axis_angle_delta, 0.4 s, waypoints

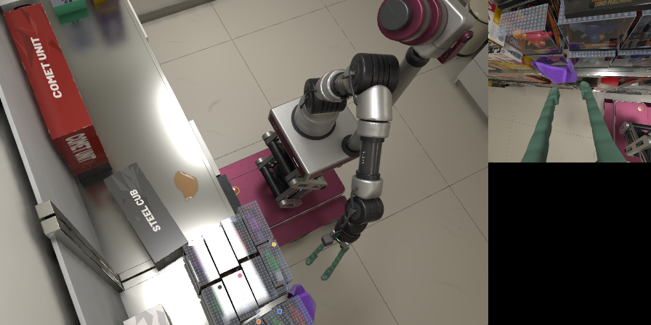R 346 486 519, 43 25 -87, 27 -95 -14, 44. Camera 764 551 1837, -26 -31 -91, -89 45 10

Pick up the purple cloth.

position: 6.9 2.0 -9.0
